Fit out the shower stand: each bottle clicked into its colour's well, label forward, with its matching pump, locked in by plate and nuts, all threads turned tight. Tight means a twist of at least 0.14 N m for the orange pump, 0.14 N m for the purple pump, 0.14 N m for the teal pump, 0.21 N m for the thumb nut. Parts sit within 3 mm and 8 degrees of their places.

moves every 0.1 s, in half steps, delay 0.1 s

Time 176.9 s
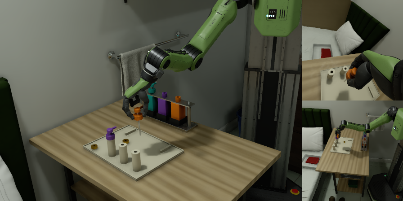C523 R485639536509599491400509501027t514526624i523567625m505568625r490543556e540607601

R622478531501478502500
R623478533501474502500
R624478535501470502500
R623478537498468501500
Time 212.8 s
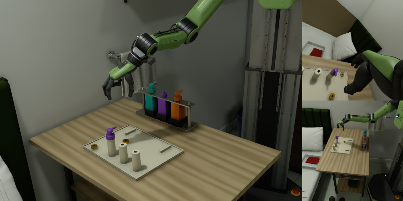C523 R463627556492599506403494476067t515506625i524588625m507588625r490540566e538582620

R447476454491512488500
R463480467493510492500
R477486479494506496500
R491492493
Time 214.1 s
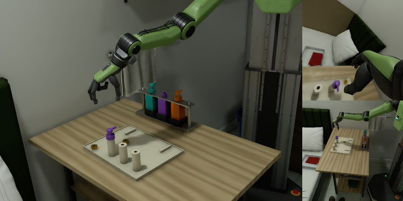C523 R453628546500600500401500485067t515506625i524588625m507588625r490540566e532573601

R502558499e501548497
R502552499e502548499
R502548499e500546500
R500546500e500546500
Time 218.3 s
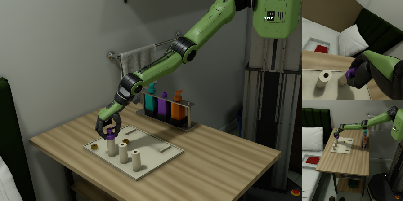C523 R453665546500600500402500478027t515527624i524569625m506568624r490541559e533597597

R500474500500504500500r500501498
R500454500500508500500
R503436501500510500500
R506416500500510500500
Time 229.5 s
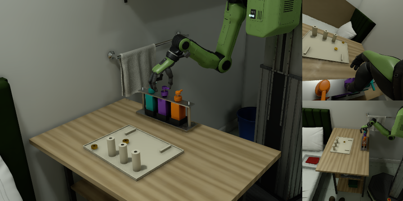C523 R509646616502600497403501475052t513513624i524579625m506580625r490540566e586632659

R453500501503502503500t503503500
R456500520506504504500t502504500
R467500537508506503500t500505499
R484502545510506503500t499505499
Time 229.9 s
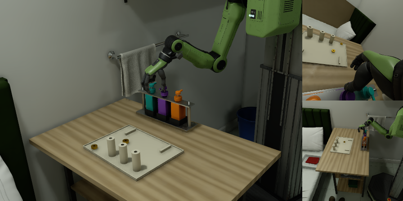C523 R500646615501600498403500476053t517512625i524579625m506580626r490540566e579630657

R504500548508504503500t498504499
R522500545506504504500t497502500
R539502532t496500500
R547502516500500500500t496498500
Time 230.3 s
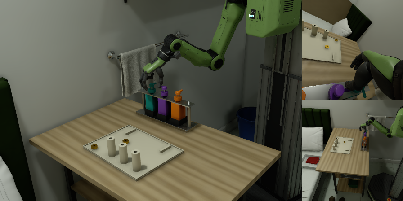C523 R500646624498600504402499480047t517518624i524579625m506580626r490540566e579630665

R547502494497496497500t497496500
R542502477494494496500t499495501
R529502460491494495500t500495501
R513500452490494496500t501495501
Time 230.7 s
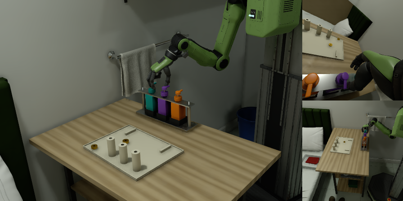C523 R509646624499600502402500478047t513517624i524579625m506580626r490540566e586632667

R491500452490496497500t502496500
R475500458t503498500
R461500473
R452500487t504502500
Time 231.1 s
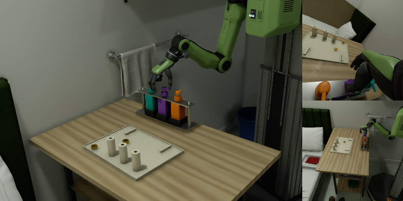C523 R508646615502600496403501475054t512511625i524579625m506580626r490540566e586632659

R452500509505502502500t503503500
R459502527508504503500t502505500
R476502542508506503500t500506500
R491500547508506503500
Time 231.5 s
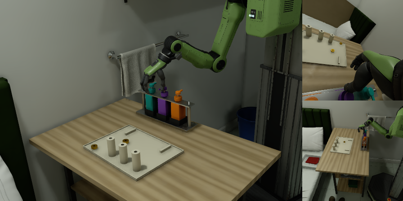C523 R499647616501600499403500476054t517510625i524579625m506580626r490540566e578630658

R506500543508504503500t498504499
R515500533t497502499
R518500523504500500500t496500499
R517502515t496498500
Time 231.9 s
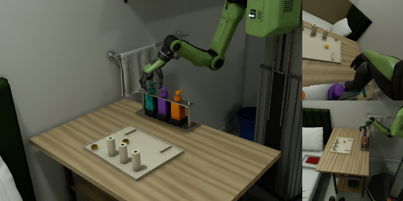C523 R499647624498600504402499480046t518518624i524579625m506580626r490540566e579630665

R514502507t497496500
R512500504t498495501
R512500502
R510500503t499495501
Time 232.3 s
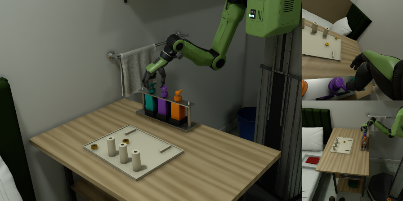C523 R502647626499600505402500480047t514517624i524579625m506580626r490540566e581630667

hold
hold
R493496499t500497500
R486490497500502500500t501498500
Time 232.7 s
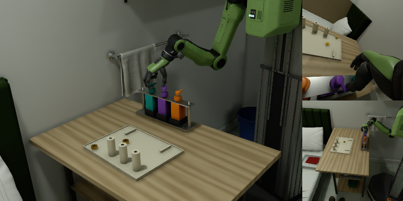C523 R503647627499600505402500480051t513514625i524579625m506580626r490540566e582631668

R485478495t501500500
R491470495503498501500t501502500
R508478493505486502500
R527492487512472504500
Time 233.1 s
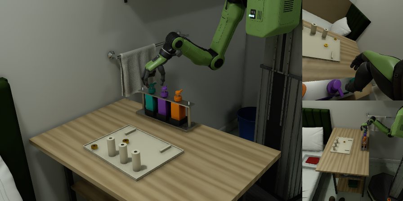C523 R501643626498600506402500480052t514513625i524579625m506580626r490540566e578630666

R546502481517456506500
R556502478522446511500
R548500481521452509500
R533498487516464507500
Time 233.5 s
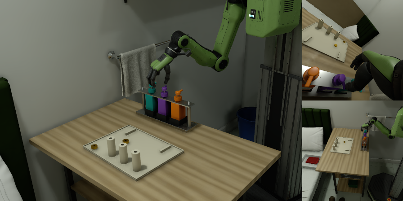C523 R508642623491598516411499453051t514514625i524579625m506580626r490540566e585632663

R517500493508482503500
R507502497503494501500
hold
hold
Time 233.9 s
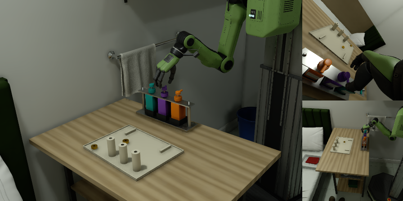C523 R513642622484597521420500439051t514514625i524579625m506580626r490540566e590633662

hold
R499508498
R500516500
R500528500500500500500
R500536500
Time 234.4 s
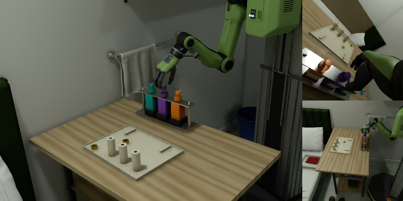C523 R513644621484597521420500439051t514514625i524579625m506580626r490540566e590633662

R500540500
R500538500500500500500
R500530500
R502522499
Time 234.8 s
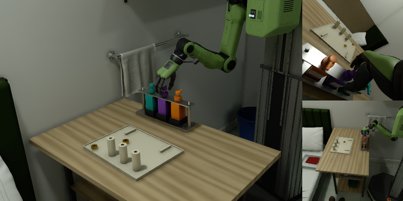C523 R513651622485597520421500439051t514514625i524579625m506580626r490540566e594634663

R502510499498500501500
hold
hold
hold
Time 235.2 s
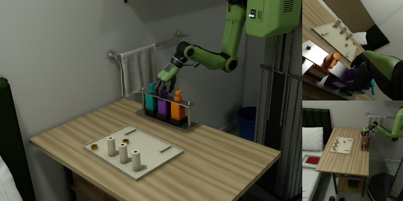C523 R513654621484597520421499439051t514514625i524579625m506580626r490540566e596634664

Rt501508500i500492501m500491500
Rt501512500i500488501m500488500
Rt500512500i500488500m500487500
Rt500504499i499497499m500497499
R500500500t501510497i499495498m500495497r500500498
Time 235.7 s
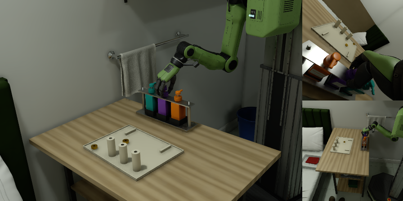C523 R513654621484597519421499439031t515524625i524570626m506570626r490540566e595634664

Rt502520494i498490497m500491496r500500497
Rt502526491i498486496m499487495
Rt502524492r500500497
Rt503525492i498485496m499486495r500500497
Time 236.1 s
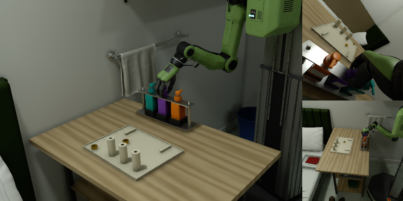C523 R513654621485597520421500439027t515526624i523569625m506568625r490540563e595634664

hold
Rr500500497
Rt503526491
hold
Rr500501498
hold
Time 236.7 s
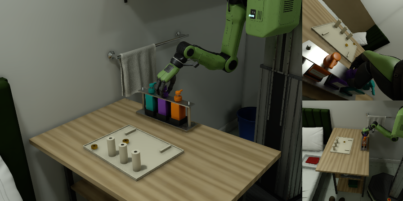C523 R513654621485597520421500439027t515526624i523569625m505568625r490541558e595634664

R501496502
Rr500501499
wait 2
R499496503491516495500i499485496r500501499
R498496505482532488500
R498496505480540487500
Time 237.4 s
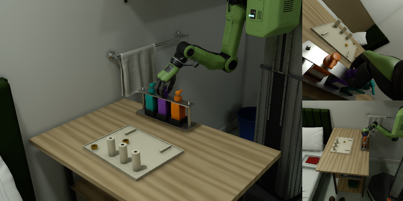C523 R513654621486597518418499442027t515526624i524569625m505568625r490542556e595634664

R498496505478538487500
R500496504477538490500
R500496504477538492500
R500496504485524495500
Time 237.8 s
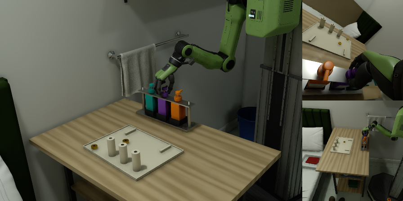C523 R513654622498600505406500467026t513527624i525568625m505568625r490543556e593633666

R501496502
Rt507524492i497487496m500488496
hold
hold
R501496502491512499500
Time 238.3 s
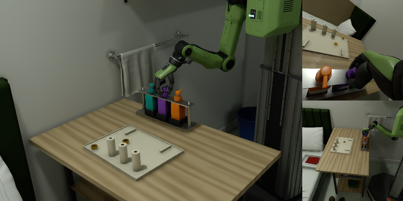C523 R513654622501600498403500476026t512526624i525568625m505568625r490543556e593633667

R500498504484524498500
R500498506480530497500t508524492
R500498506480528497500
R501498504487520499500
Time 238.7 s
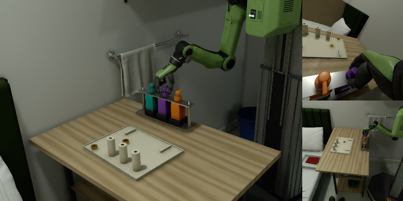C523 R513654622501599487400500492026t512526624i525568625m505568625r490543556e594633668

hold
hold
R501498502489512500500
R501498504478524500500t509523492i497487496
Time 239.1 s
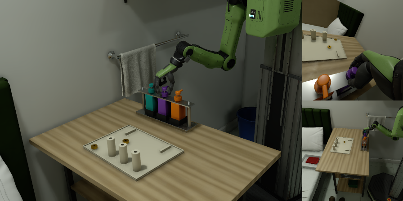C523 R513654622500599483400500498026t512527624i525568625m505568625r490543556e595633670

R502498506473530502500
R502500506473528502500
R502498506481520501500t511524492m500488496
R501498504
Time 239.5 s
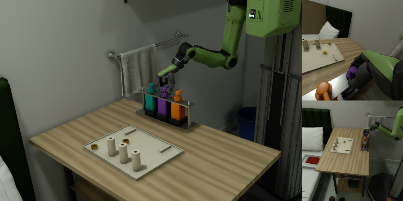C523 R513654622494594466401500517026t512527623i524568625m506568625r490543556e598633674

Rt511526492i497485496m500487496
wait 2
Rt511524492i497486495m500488496
Rt509518495i498490497m500491497
Rt503506499i499496499m500497499
Rt500499500i500501500m500501500
Rt500498500i500502500m500502500
Rt500497500i500503500m500503500
Rt500496500i500504500m500504500
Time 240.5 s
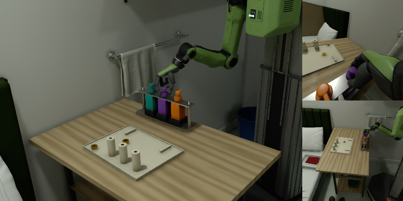C523 R513654622493593465402500518031t512524624i524570626m507570625r490543556e599633675

Rt501490500i500510499m500511500r500498504
Rt502491500i500508499m500507500r500499505
Rt502494500r500499506
Rt502498500i500501500r500499506
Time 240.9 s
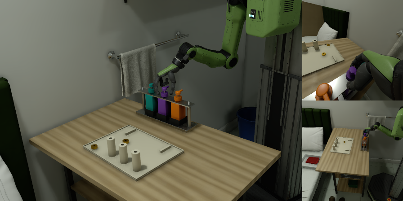C523 R513654622493593465402500519048t513516624i524579625m507579625r490541559e599633675

Rr500499505
hold
hold
hold
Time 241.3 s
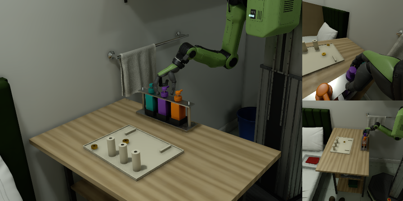C523 R513654622493593465402500519050t515514624i524580625m507579625r490541566e599633675

hold
R500502500
hold
hold
R499500498
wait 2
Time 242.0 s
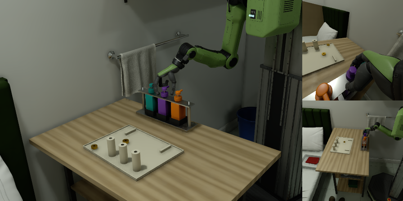C523 R513654622493593465402500519050t515514624i524580625m507579625r490541566e599633675

R500478500t500491500i500508500m500509500
R502454499503500501500t500489500i500511500m500511500
R506434498510492503500
R513430495521478504500
